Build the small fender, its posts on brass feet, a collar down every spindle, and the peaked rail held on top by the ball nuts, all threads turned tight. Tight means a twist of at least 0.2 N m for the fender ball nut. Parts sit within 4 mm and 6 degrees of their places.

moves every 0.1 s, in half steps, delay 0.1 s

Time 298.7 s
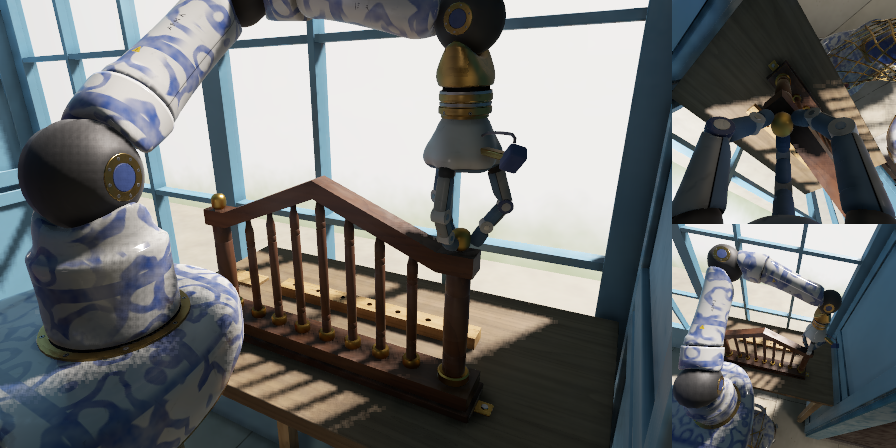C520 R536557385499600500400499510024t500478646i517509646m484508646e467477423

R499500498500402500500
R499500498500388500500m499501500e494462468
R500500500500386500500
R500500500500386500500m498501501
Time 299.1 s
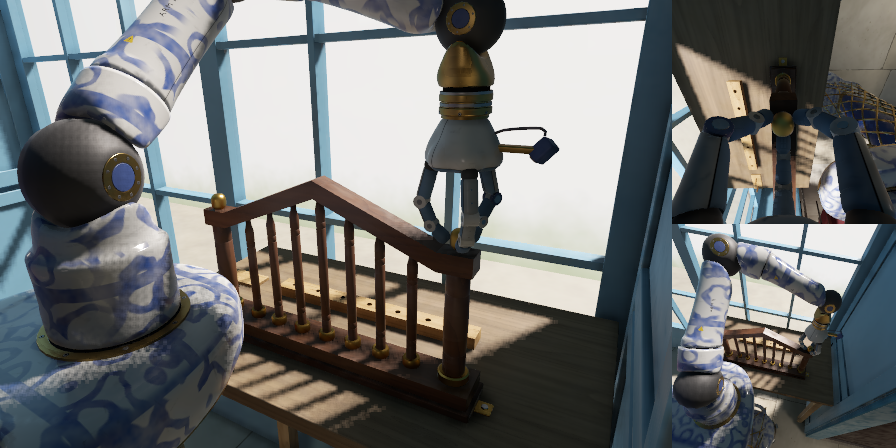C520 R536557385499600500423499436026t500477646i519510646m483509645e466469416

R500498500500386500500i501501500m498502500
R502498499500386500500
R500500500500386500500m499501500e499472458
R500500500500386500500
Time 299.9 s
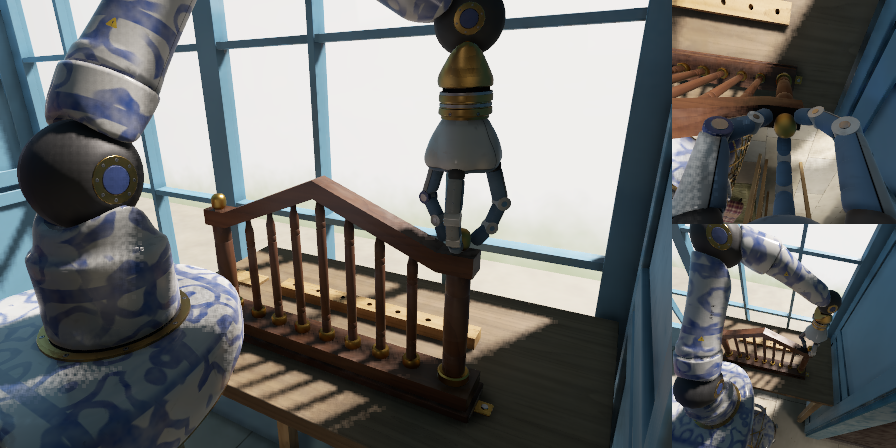C520 R536557385500600500574500433030t500476646i520511646m480512646e465456397

R500500500500386500500
R500500500500386500500m499500500
R502498499500386500500
R500500500498386501500t500499500i500501500
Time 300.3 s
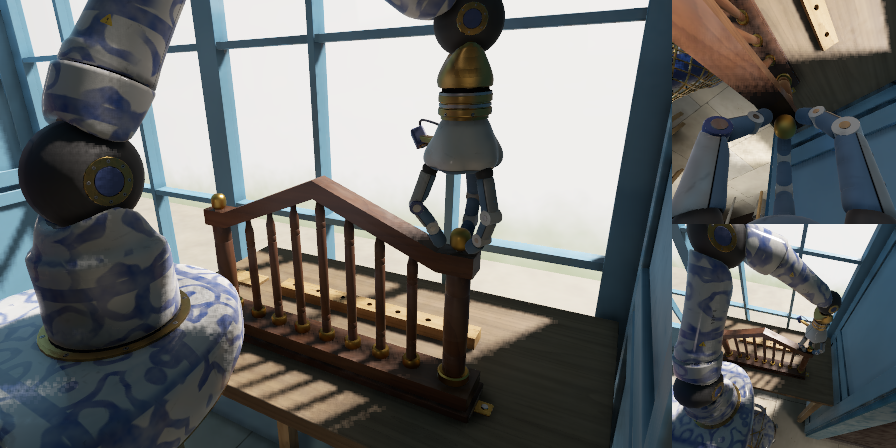C520 R536557385500600501599500513032t500476646i521512647m479512646e466453390

R500500500498386501500
R500500500500386500500
R500500500500386500500t500500501
R500500500498386501500
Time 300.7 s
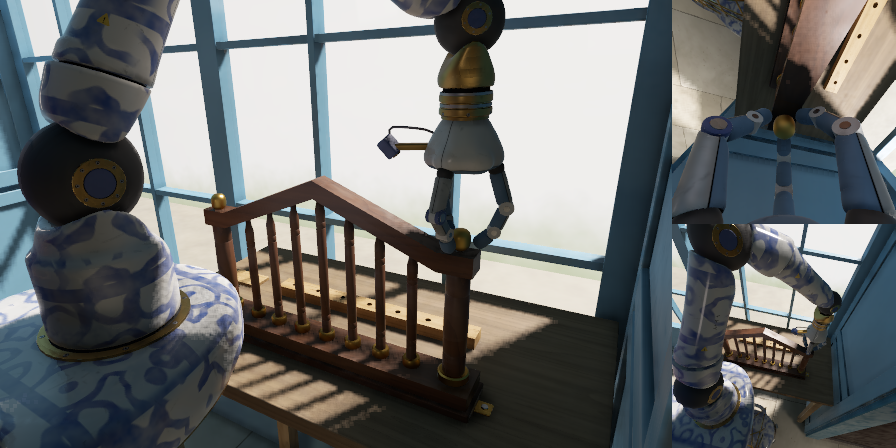C520 R536557385500600501555499583033t500475646i521512647m479512646e467452384

R500498500498386501500e503498486
R500500500500386500500
R500500500500386500500
R499500498500386500500
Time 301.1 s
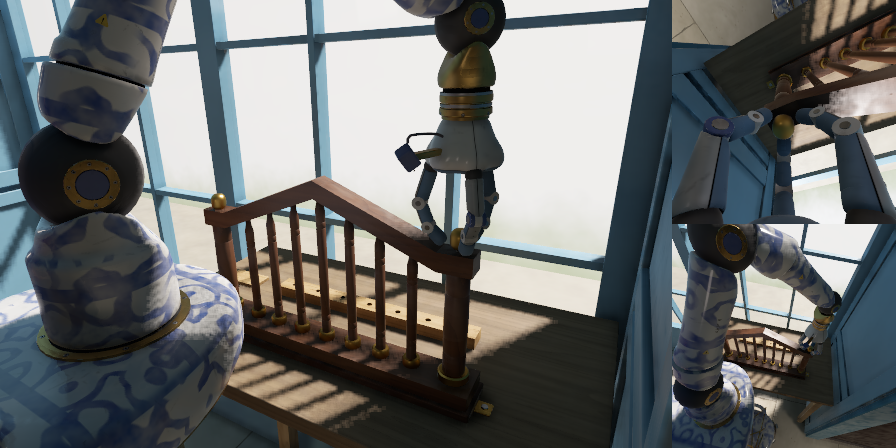C520 R536557385500600501473499596033t500476647i521512647m479512646e468451380

R500500500500394500500
R500500500498434501500
R500498500500476500500
hold
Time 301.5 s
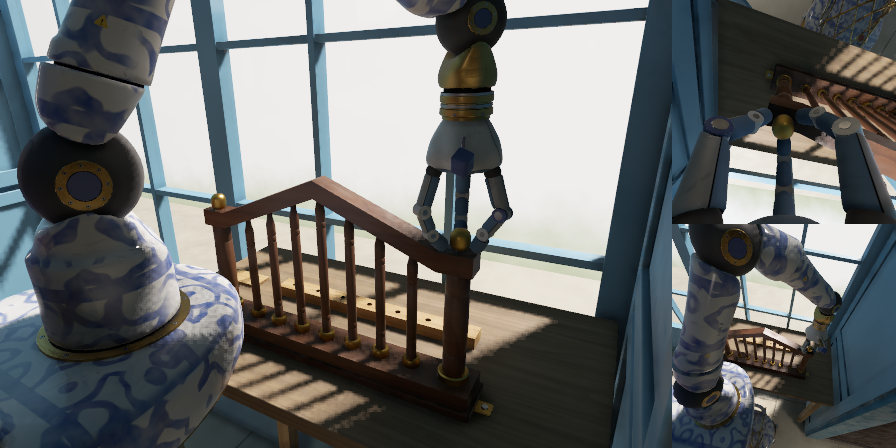C520 R536557385500600501429499570032t500476647i521512647m479512646e468451378

hold
R500500500500504500500t500504500i498498500m502499501
R500500500500508500500t500506500i496497500m503498501
R500500500500516500500t500506500i496497500m504498500
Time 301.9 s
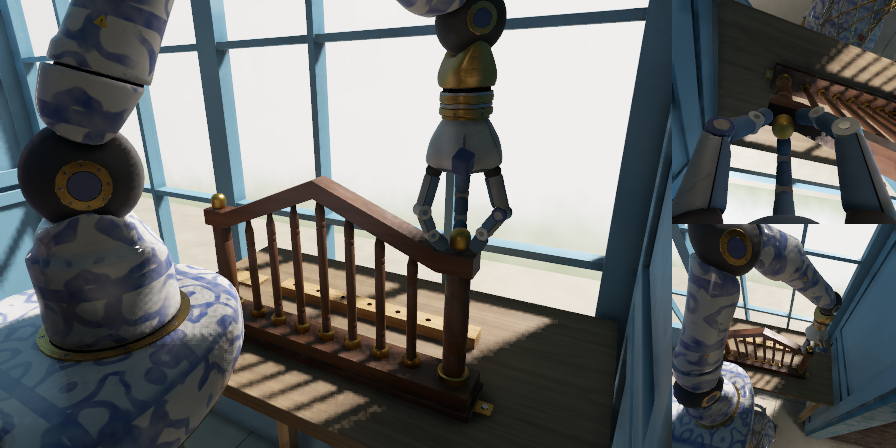C520 R536557385500600501431499572028t500479647i519511647m480511647e468451377

R500500500500532500500t500504500i496497500m505497500
R500500500500566500500t500503499i497499499m503498499
R500500500500598500500t500508496i492496496m509495495
R498500501500612500500t500512493i486493492m515491491
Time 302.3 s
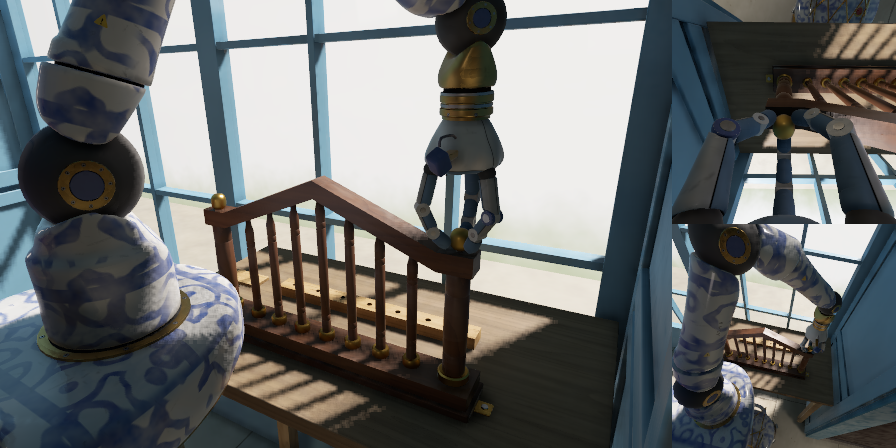C520 R536557385500600501471499596021t500482647i516509646m484510647e468451379

R500500500500614500500t500514492i484491490m517489489e497504525
R500498500500616500500m516488490
R500496500500616500500t500513494i484492491
R499496498502616499500
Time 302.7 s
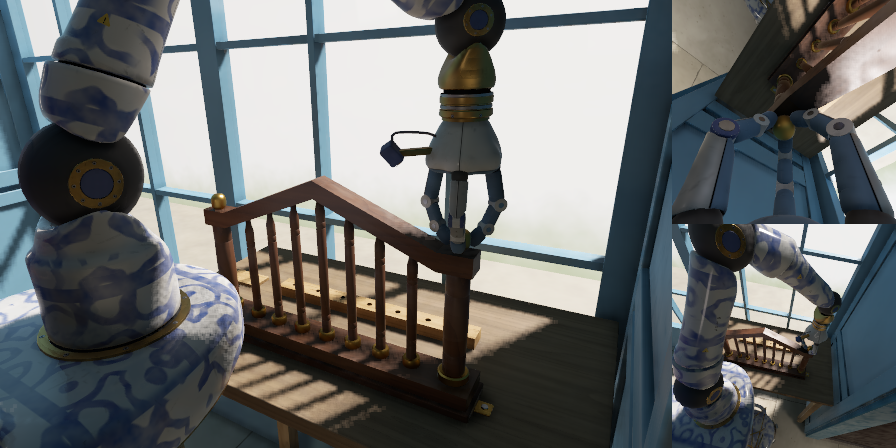C520 R537558385500600500554500584019t500483646i515508645m485510646e467452385

R499498498502616499500
R499498498500616500500
R499496498500616500500e495510532
R499496498500616500500m515486490
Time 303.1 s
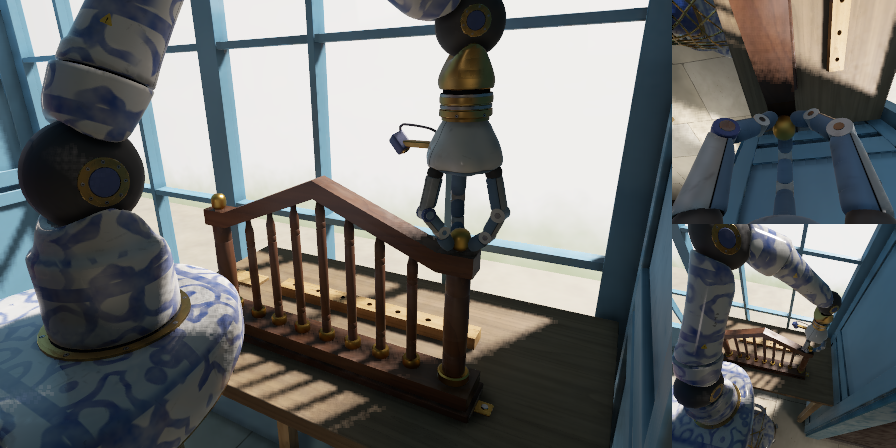C520 R537558385500600500599500513019t500483646i515508645m485511646e466453390

R497496499500614500500
R497498499502616499500
R497496499502616499500
R496496498500616500500e497518543
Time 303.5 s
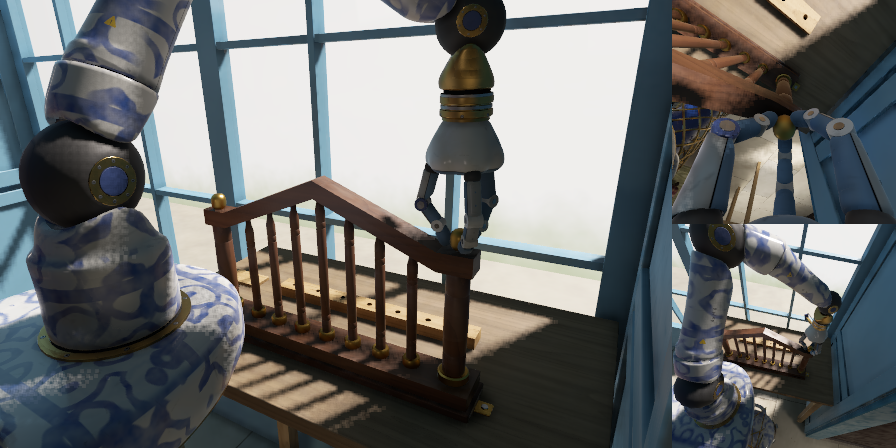C520 R537558385500600501574500433019t500483646i515508645m485510646e466456397

R496496498500616500500
R497496499500616500500
R496496500500614500500
R496496500500614500500
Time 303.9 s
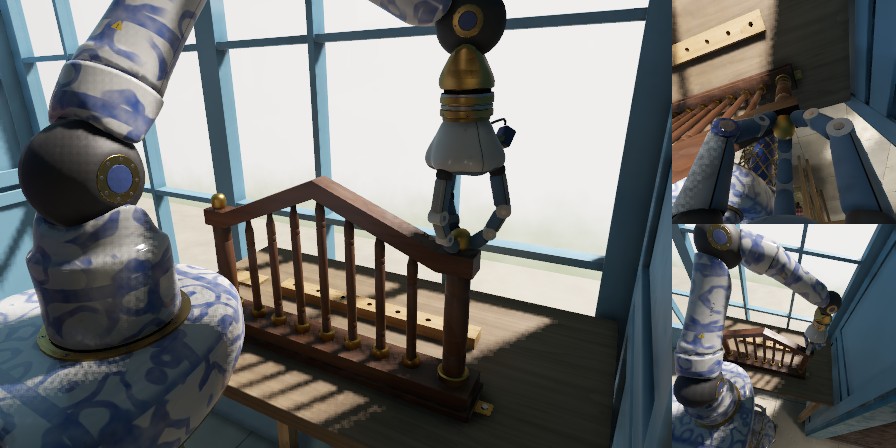C520 R537558385500600500498500400019t500483646i516508646m485510646e466461406

R496496500500616500500e500534548
R496496500501616502500i482493490m514486490
R496496500501616502500
R496496500500616500500
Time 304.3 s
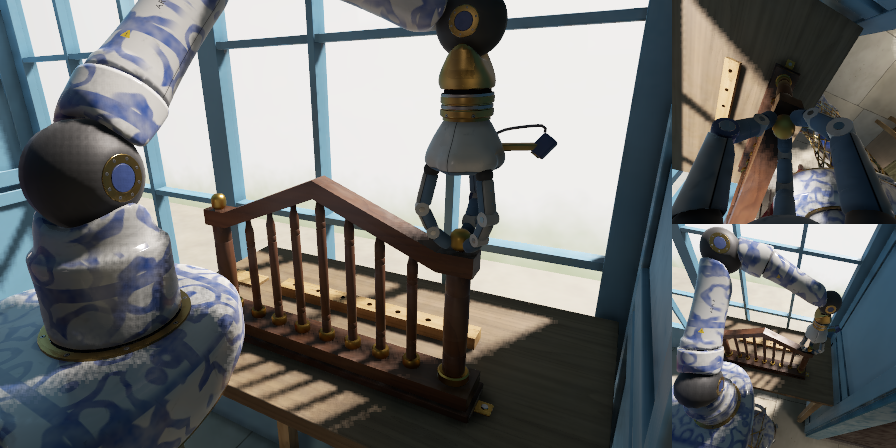C520 R537558385500600501422500437019t500482646i516508645m485510646e466469416

R495496503500616500500e502544544
R495496503500616500500i483494491m514486490
R495496503501608502500
R497496502501566502500
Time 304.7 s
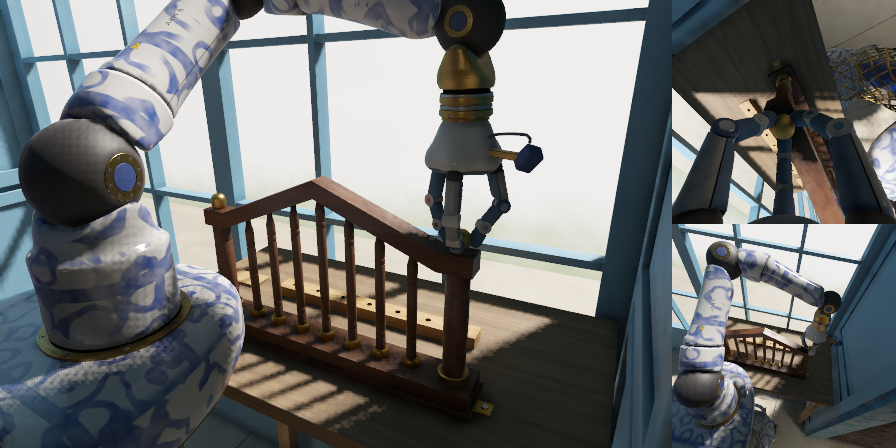C520 R537558385500600500401500517019t500482647i515507645m485509646e467478424

R497496502501524502500
hold
hold
R498500501500500500500
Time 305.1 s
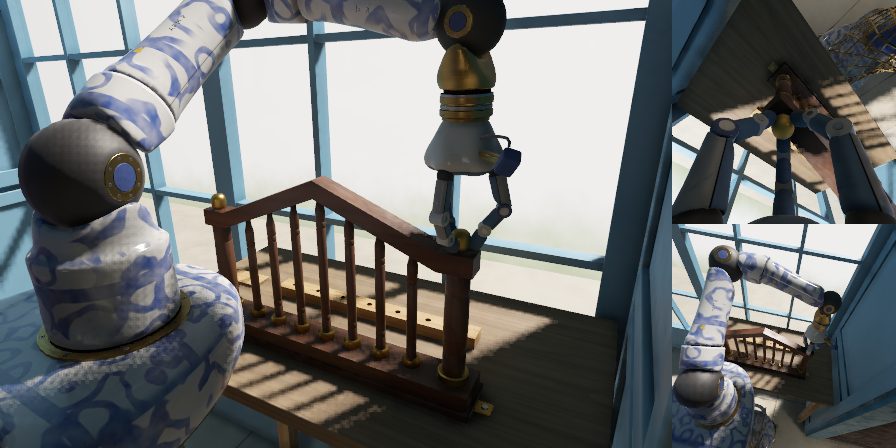C520 R537558385500600500404500527019t500481647i515507645m484508646e468479425

hold
R498498501
hold
R500500500500500500500t500515492m514487490
hold
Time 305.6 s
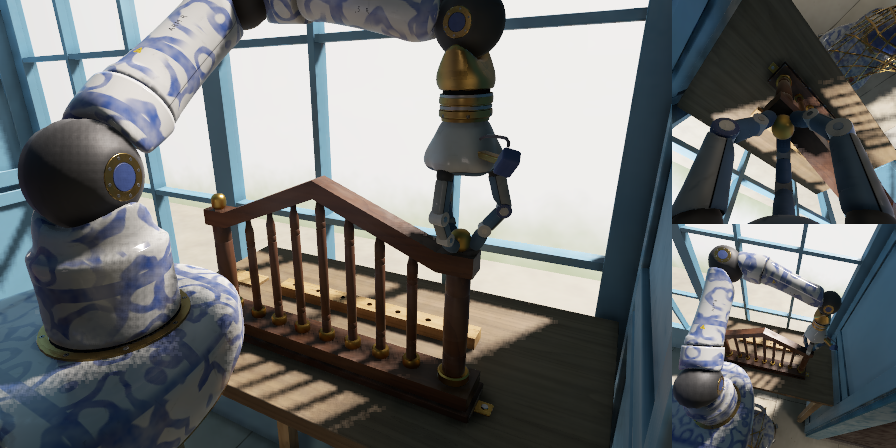C520 R537558385500600500404500528019t500482646i515508645m484508646e468479425

hold
hold
R498498501t500514493i486493492m514488491
R497496502501494502500t500507497i493497497m507494496
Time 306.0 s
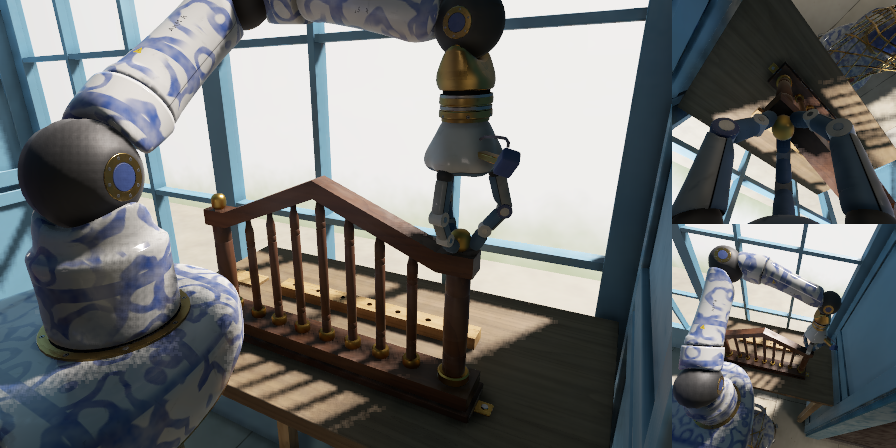C520 R537558385500600500404500529019t500482646i514508645m484508646e468479425

R498496504501488502500t500500499i500500501m501500500
R498496504501474502500t500499500i501501500m499501500
R497496502500458500500t500499500m499501500
R497500499498428501500t500499500i501501499m498501500
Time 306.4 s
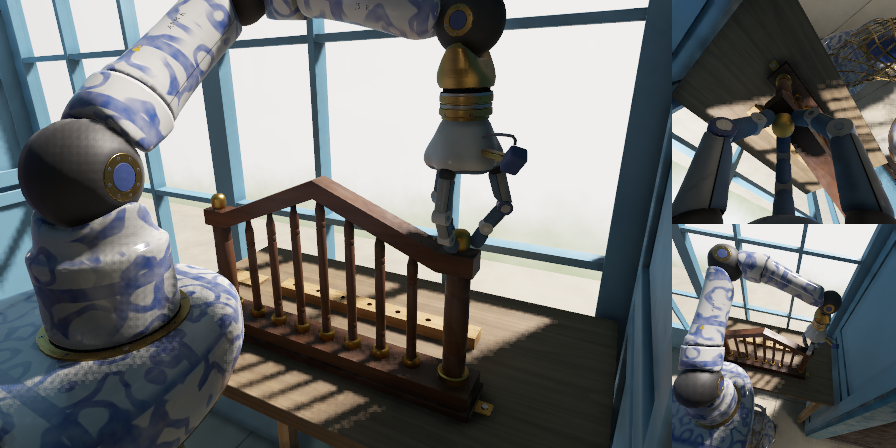C520 R537558385500600501401500510024t500479647i517509646m483509646e467476423

R500500500498400501500t500498499i502501499m497502500
R500500500500388500500e495462467
R500500500500388500500
R500500500500386500500
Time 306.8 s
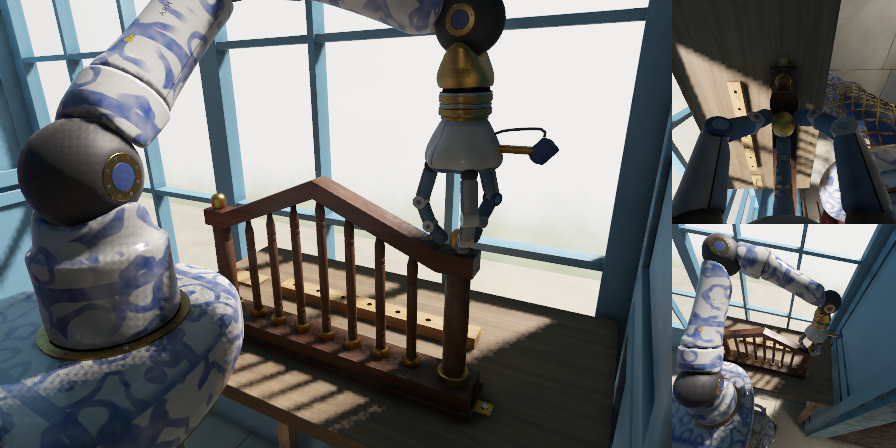C520 R536558385500600500422500437029t500477646i519511645m480511646e466469416

R502500499500386500500
R501498497500388500500
R500498500500388500500
R500500500500386500500i501501500e498476461
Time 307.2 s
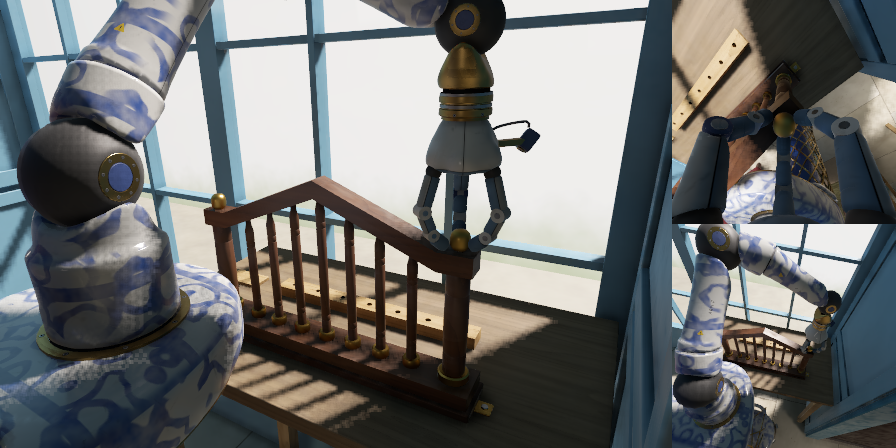C520 R536558385500600500496500400029t500477646i519511645m480511646e466461406

R500500500500386500500
R500500500500388500500i501501501
R500498500500388500500t500499501m499501501
R500498500500386500500i501501501
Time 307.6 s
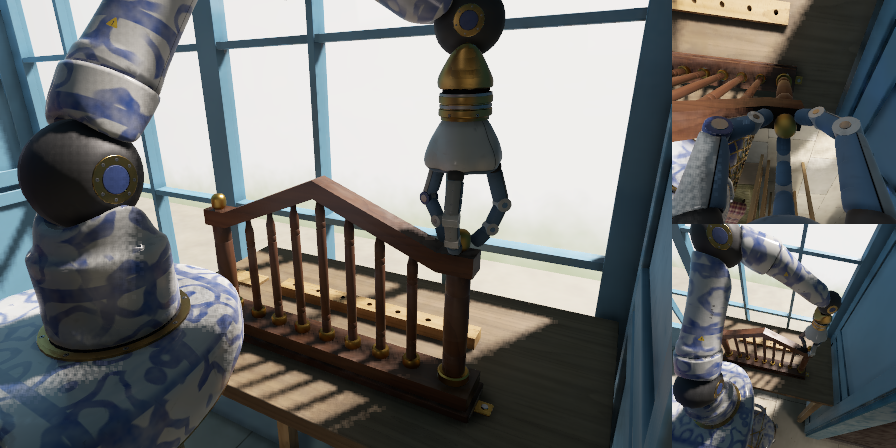C520 R536558385500600500573500431031t500477646i520512646m480511646e466456397

R500500500500386500500
R499500498500388500500
R502500499500388500500
R500500500498388501500i501500500e503494479
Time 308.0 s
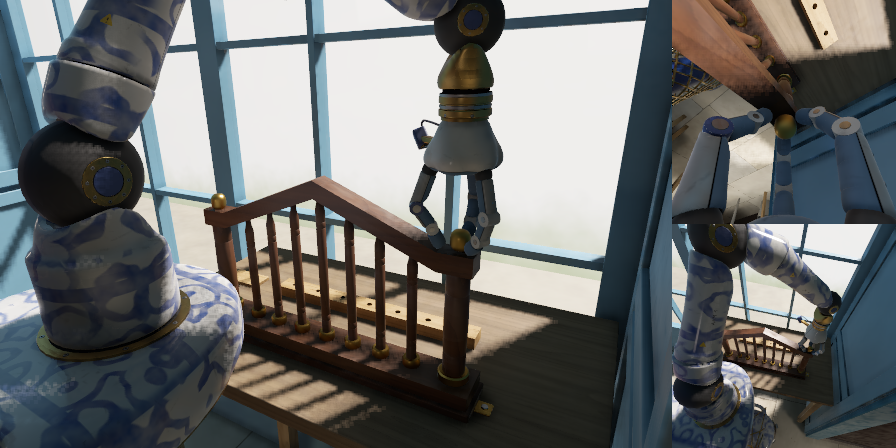C520 R536558385500600501600500509032t500476647i520512646m479512647e466453389

R500500500498388501500
R500498500500386500500
R502498499500386500500
R500500500500386500500
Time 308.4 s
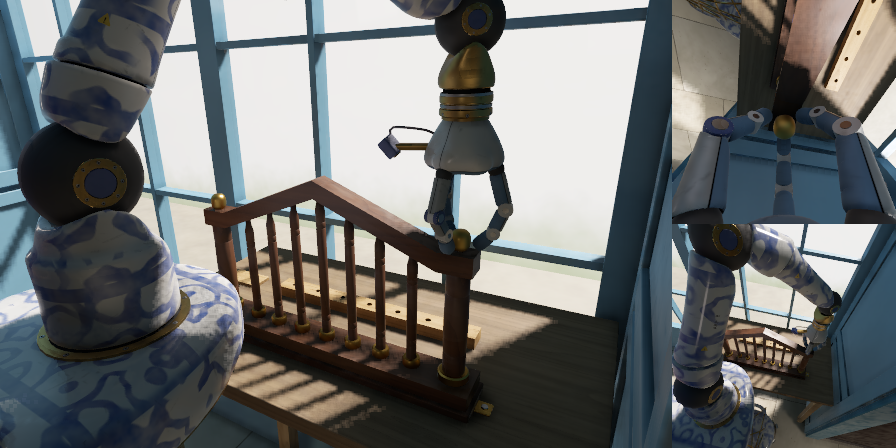C520 R536557385500600501558500581033t500476647i521512646m479512647e467452384

R500500500500388500500
R499500498500388500500
R500500500498388501500
R500500500498388501500
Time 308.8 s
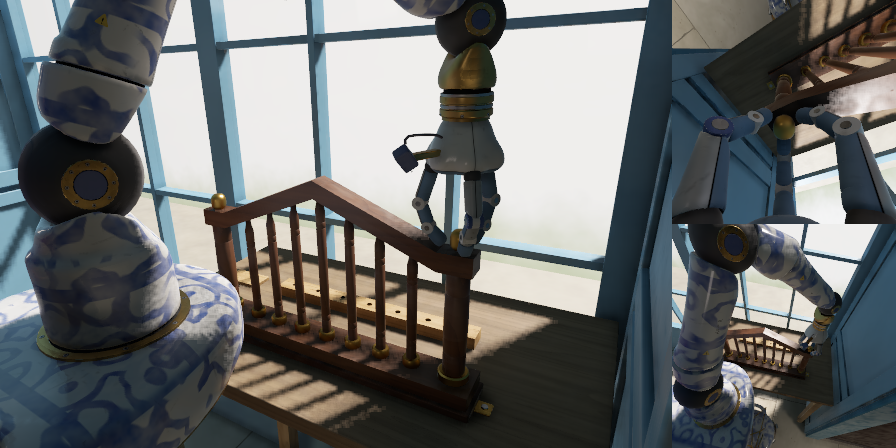C520 R536558385500600501478499598033t500476647i521512646m479512647e468451380

R500500500500394500500
R500500500500434500500
R500498500500476500500
hold
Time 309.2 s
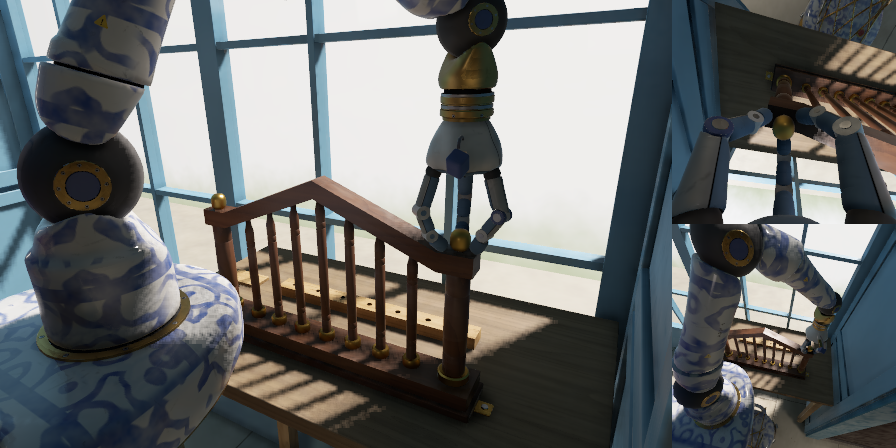C520 R536558385499600500433499574033t500476647i521512646m479512647e469451377

hold
R500500500500504500500t500503500i498499500m503498500
R500500500500506500500t500505500i496498500m505497500
R500500500500516500500t500505500m505497500
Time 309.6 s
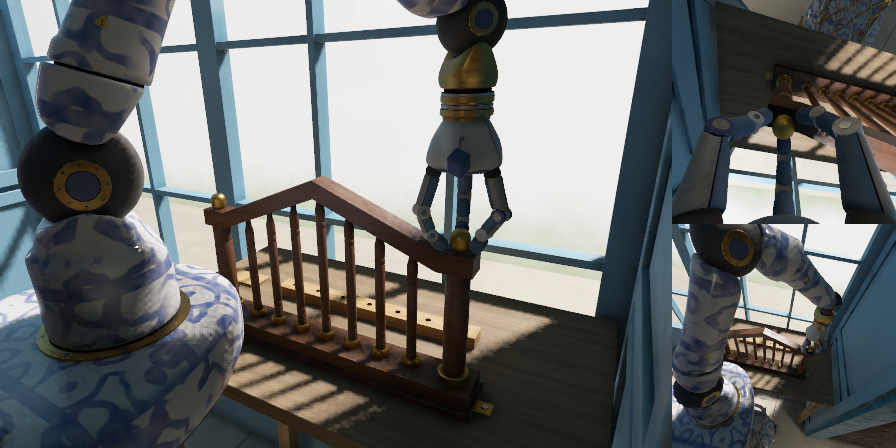C520 R536558385499600500435499576028t500478647i520511646m481510647e469451377

R500500500500532500500t500505500i496498500m504498500e498500511
R500500500500566500500t500501500i496498500m501500499
R498500501500596500500t500504498i496498498m507496497
R497500499500610500500t500508496i492496495m510493494
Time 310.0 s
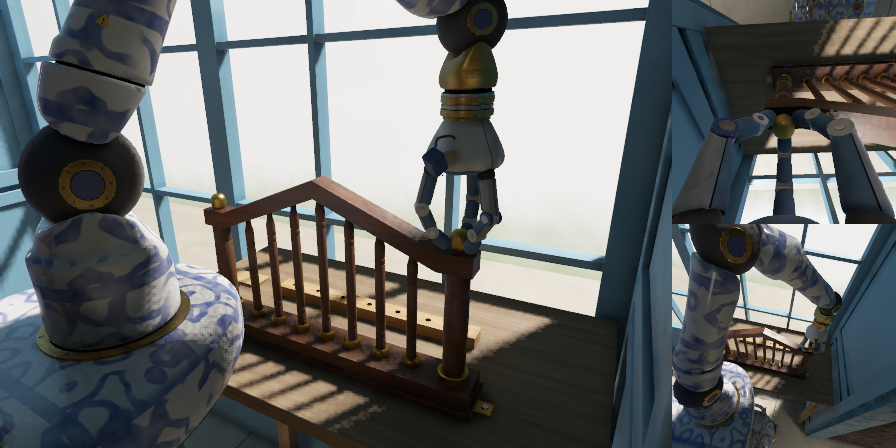C520 R536558385499600501476499597022t500481647i516509647m484510647e468451380

R499500498500614500500t500511494i488494493m514490492
R500500500500614500500t500512494i488493493m515488491
R500498500500614500500t500513494i486492493m516487490
R499498498500614500500t500514494i485492492m518485489e494506528
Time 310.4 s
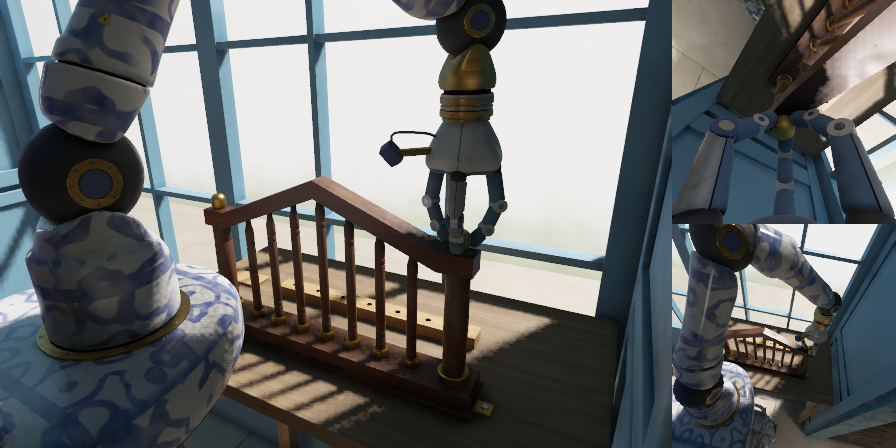C520 R537558385499600500557500582019t500483646i515508645m485511646e468452384

R499498498500614500500m517485489
R499498498500614500500i484492491
R499498498502614499500t500513493
R497498499500614500500
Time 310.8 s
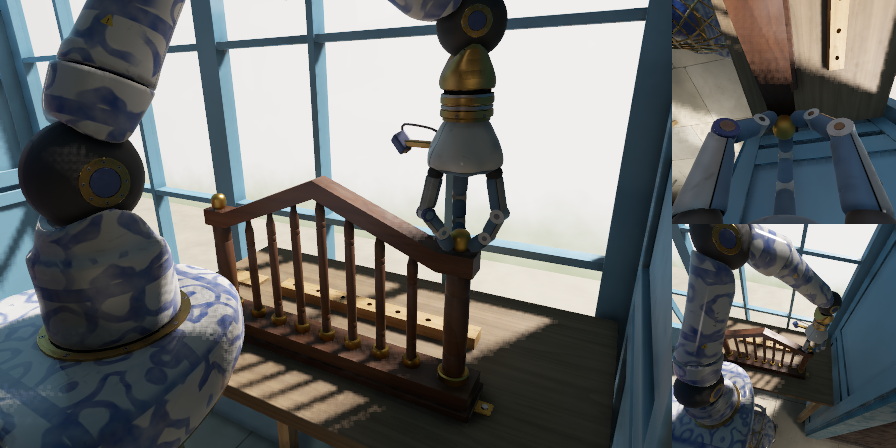C520 R537558385500600501599500511019t500483646i515508645m486511646e467453390

R497498499500616500500e495510537
R497498499500614500500m516483488
R497498499500614500500
R497498499500614500500
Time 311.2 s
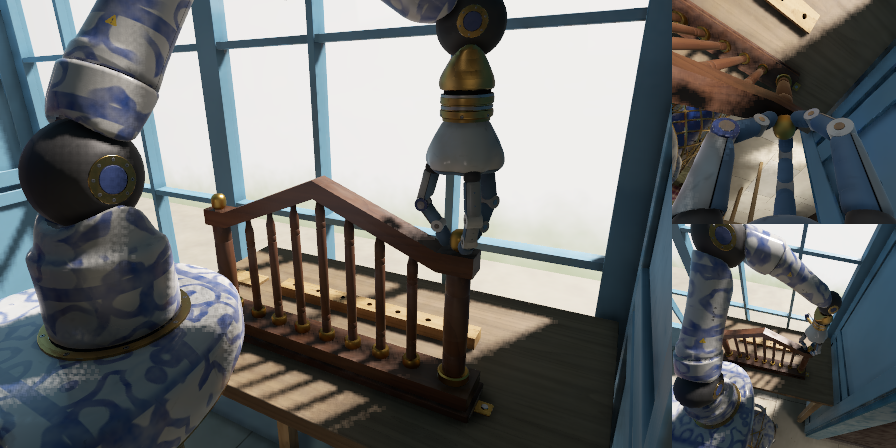C520 R537558385500600500573501432019t500483646i515508645m486511646e466456398

R497498499500614500500i483493492
R496498500500614500500e496524545
R496498500500614500500
R496498500500614500500t500514493i483494491m515483489
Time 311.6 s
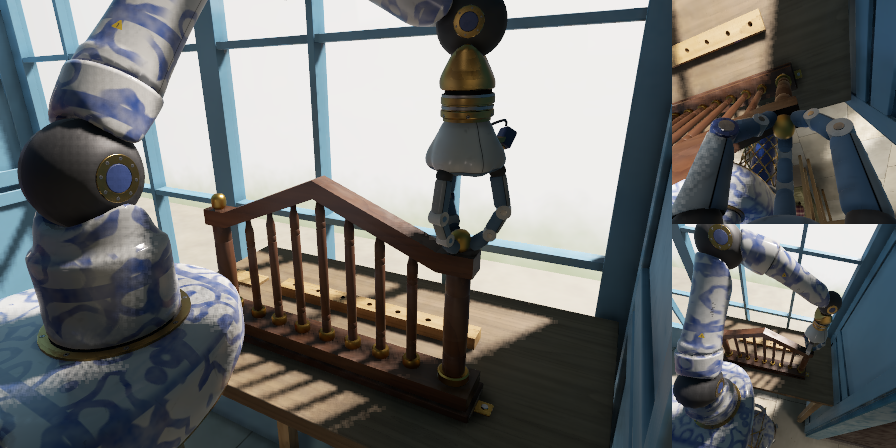C520 R537558385500600500496500400019t500482646i515508646m486510646e466461407

R496498500500614500500
R496498500500614500500
R496498500500614500500
R495496503501614502500e502542544
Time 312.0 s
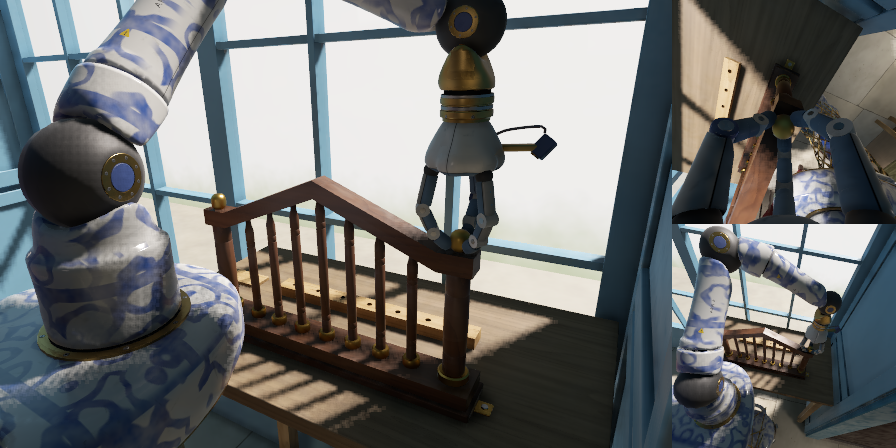C520 R537558385500600500422500437019t500482646i515508645m485509646e466468415

R495496503501614502500
R497498502500614500500
R497498502500606500500
R498496504500566500500
